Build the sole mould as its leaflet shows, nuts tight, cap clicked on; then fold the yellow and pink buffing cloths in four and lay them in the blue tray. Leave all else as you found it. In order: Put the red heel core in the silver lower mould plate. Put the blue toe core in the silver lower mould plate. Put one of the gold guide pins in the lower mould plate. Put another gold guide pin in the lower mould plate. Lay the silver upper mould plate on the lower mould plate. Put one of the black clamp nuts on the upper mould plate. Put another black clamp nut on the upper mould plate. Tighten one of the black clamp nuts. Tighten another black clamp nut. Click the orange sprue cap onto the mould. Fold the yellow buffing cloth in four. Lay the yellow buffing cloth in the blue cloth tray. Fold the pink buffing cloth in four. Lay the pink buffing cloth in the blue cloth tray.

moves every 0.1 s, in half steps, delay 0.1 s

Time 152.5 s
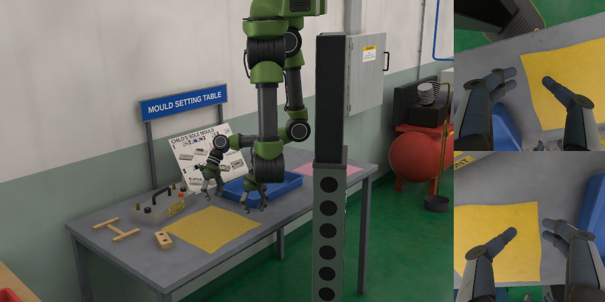C518 R475692696500600500570500572040t500471645i512528646m488528647e572618704 L518692655500600500410500457041t500530645i512472646m488472646e527617579

R499560508 L499560502499500504500
R500552504499500502500 L499552502
R501538503 L501538503
R500526500 L502528501
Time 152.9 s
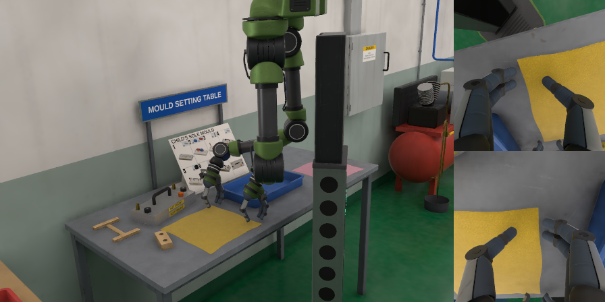C518 R475699697499600499570501572040t500471645i512528646m488528647e570619704 L518699656499600499410498457041t500530645i512472646m488472646e527618582

R500520500 L503522499
R500514500
L501508498
Lm500499501
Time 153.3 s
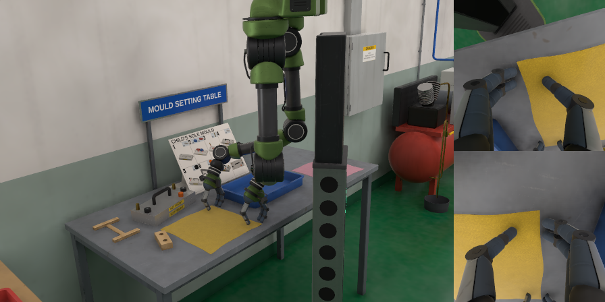C518 R474701697499600499570501572040t500471645i512529646m488528646e569619704 L518702656499600499410499457040t500530645i512472646m488472646e528618583

Rt500499500 Li500499501
hold
Ri500500501 Li500498501
R501504498t500504500i500496500m500496500 L499504497t500495500i500503501m500503501
R499502497 L494502498m500504501
R495500496 L493502497i500504500
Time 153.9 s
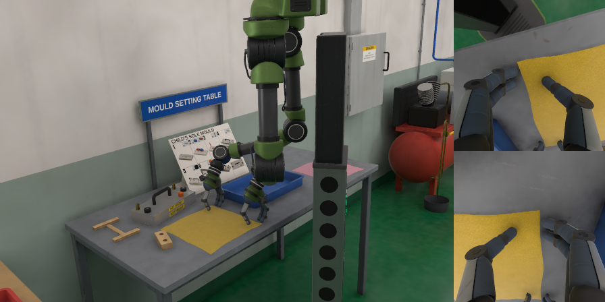C518 R474701697499600500570501572038t500472645i512528646m488527646e569619704 L518701656499600500410499457037t500527645i512473646m488473646e528618582

R495500496t500505500i500495500m500496500 L489502496t500496500i500505500m500505500
R493500495t500505500i500496500m500496500 L489502496t500496500i500505500
R494500493t500505500i500496500m500496500 L490502494t500496500i500505500
R494500493t500505500i500496500m500496500 L490502494t500496500i500505500
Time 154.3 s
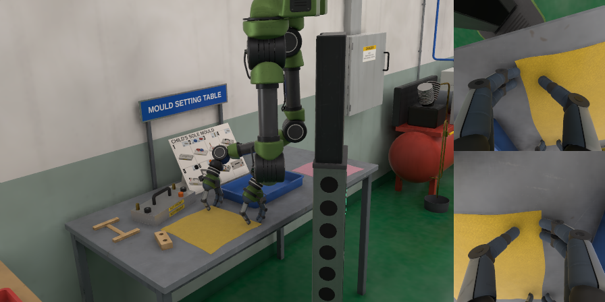C518 R473701696499600499570501572029t500477645i512523646m488522646e568619704 L517701655499600500410499457029t500522645i512478647m488473647e528618582

R494500493t500505500i500496500m500496500 L490502492t500496500i500505500m500506499
R493500495t500504500i500496500m500496500 L490502492t500496500i500505500
R494500493t500504500i500496500m500496500 L492502493t500496500i500505500m500506500
R494500493t500504500i500496500m500496500 L491500494t500496500i500505500
